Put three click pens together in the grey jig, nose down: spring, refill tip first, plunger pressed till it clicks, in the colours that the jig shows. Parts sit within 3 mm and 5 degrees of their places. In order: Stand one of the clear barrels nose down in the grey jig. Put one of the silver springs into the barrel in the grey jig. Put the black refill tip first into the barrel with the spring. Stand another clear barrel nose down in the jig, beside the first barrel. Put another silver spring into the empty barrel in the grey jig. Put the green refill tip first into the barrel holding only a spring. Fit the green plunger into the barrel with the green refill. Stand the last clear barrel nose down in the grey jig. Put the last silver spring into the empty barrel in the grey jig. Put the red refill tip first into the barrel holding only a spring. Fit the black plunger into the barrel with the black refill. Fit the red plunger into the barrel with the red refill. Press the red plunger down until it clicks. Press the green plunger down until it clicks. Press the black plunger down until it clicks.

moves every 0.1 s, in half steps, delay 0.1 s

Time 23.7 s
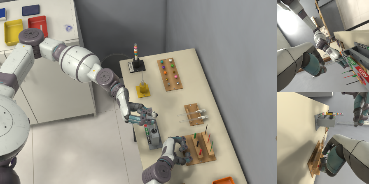C554 R537852424582551524475494597004t524541633i527576635m509554593e484810274 L498820445596512475523511597000t521455653i524427656m509446589e360817547

R504512493 L500524496
R504514493 L499530497
R505514491498500499500 L498540499
R503514490 L500548500
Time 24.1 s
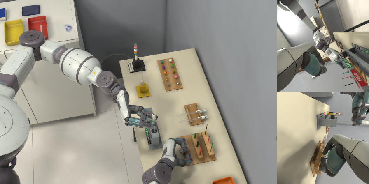C554 R537854423582551524475494597004t524541633i527576635m509554593e483812273 L498825444596511475523512596000t521455653i524427656m509446589e359822546

R503514490 L500556500
R505514491500502500500 L500556500
R504512493 L500546500
R502510496 L500534500
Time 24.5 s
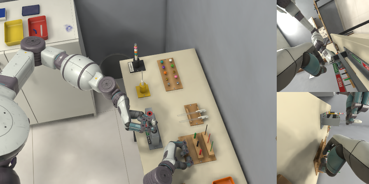C554 R538857420583551523476495597004t524541633i527576635m509554593e482813272 L498836444596511475524512596000t521455653i524427656m509446589e358830544

R501504498 L500522500
L500516500
L500508500
hold
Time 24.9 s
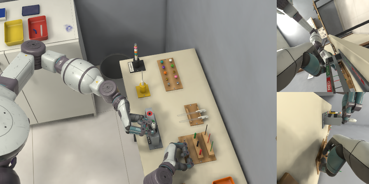C554 R538858420583551523476495597004t524541633i527576635m509554593e482813272 L498840444596511475523512596000t521455653i524427656m509446589e357833543

L500500500499500502500
L500500500
hold
Rt500502500i500498500 Li501502499m500500499
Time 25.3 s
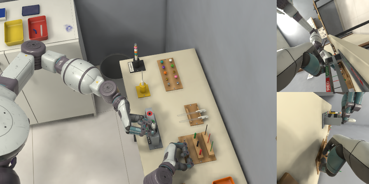C554 R538858420583551523476495597004t524541633i527576635m509554593e482813272 L498840444596512475523513596000t521455653i524428656m509446589e357832544

Rt500505500i500495500 Lt500499500i500501500m500500499
Lt500501500i500499500m500500501
Rt500504500i501495500 Lm500500501
Rt500503500i501495500 Lt500501500i500499500
Rt500503500i501495500 Lt500501500
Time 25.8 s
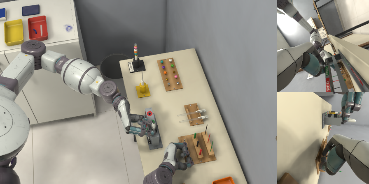C554 R538858420583551523476495597000t524546633i527570636m509554593e482813272 L498840444596512475523513596000t521456653i524426656m509446589e357832544

Rt500503500i500496500 Lt500503500i499497500
Rt500504500 Lt500505500i499495500m500500501
Rt500500499i500499499 Li499496500m500500502
Rt501502498i501497498m500500499 Li500499500m500500503
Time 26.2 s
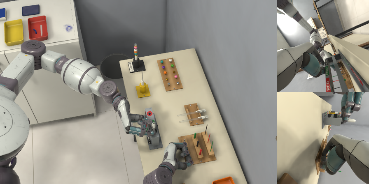C554 R538858420583551523476495597000t524548634i527567636m509554593e482813272 L498840444596512475523513596006t521460653i523423656m509446590e357832544

Rt501503498i501495497m500499496 Li500500499
R500502500t501505498i501494497 Lm500500502
Rm500500496
Rm500500496 L490498502
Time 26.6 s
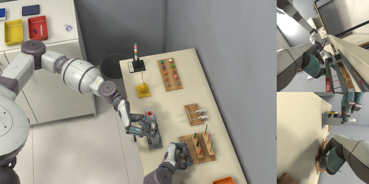C554 R538858420583551523476495597000t524548633i528567636m509554589e482813272 L498840444596512475523513596007t521461653i523422655m509446592e357832544

Rm500500496 L481496506
Rm500500496 L472490510500498500500
L469484511
R500494500m500500496 L476468512496494503500
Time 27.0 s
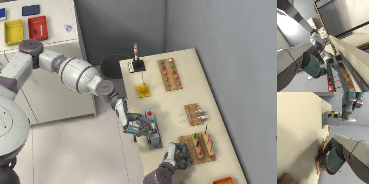C554 R538858420583551523476495597000t524548633i528567636m509554584e482813272 L494839446596512476523513597007t521461653i523422655m509446593e352830545

R503486499 L490454515495490504500
R503476499t500504498i501495497m500500496 L502432517494486508500
R500470500t500502499i501497498m500501498 L511418522491482509500
R497454501501500498500m500501500 L535416523486478504500
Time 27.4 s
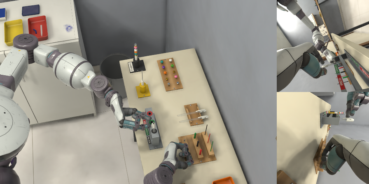C554 R539855420583551523476495597000t524548633i528566636m509554581e482812272 L492830448597514481516516597007t521461653i523422655m509446593e350823547

R494434499500502496500m500501502e503464495 L561428526482478499500
R491416500501502494500m500500503e503454495 L584446525480478496500
R485404503501502494500 L596458524480478494500
R473404513502502492500 L598464521481478492500
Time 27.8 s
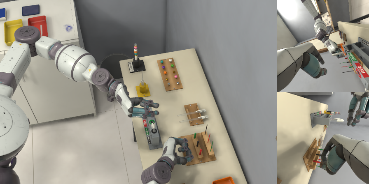C554 R537843420584549523476495597000t524549633i528565635m509555582e483805271 L503815454599514495501528596007t521461653i523422655m509446593e357815548

R455412526502502492500 L596466520481478492500
R437432541502502492500m500500501 L586470517481480492500
R426448553503502490500e529492552 L574474515485484494500e560530478
R418468560503502490500 L552482512489488494500e543518482
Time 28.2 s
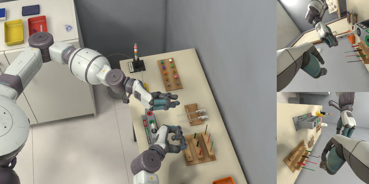C554 R527823426587543523477495597000t524549633i528565635m509555583e487800277 L524807459599510508488542590007t521461653i523422655m509446593e375823543

R416476564503502490500 L532488508493492496500e526512489
R420482561502502492500 L514496503
R427486556501502494500
R442494541501502494500
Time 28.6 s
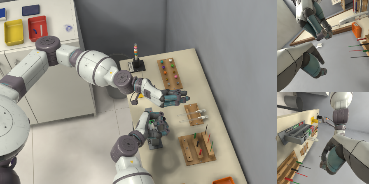C554 R511818439590538522478495598000t524549633i528565635m509555584e493801293 L530805461599508512485546588007t521461653i523422655m509446593e379824542

R453506529501502494500
R470516513
R482518504
R492514498501500498500
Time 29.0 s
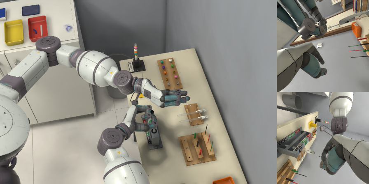C554 R502819444591535521479495598000t524549633i528565635m509555584e495804300 L530805461599508512485546588007t521461653i523422655m509446593e379824542

L500500500
hold
hold
hold
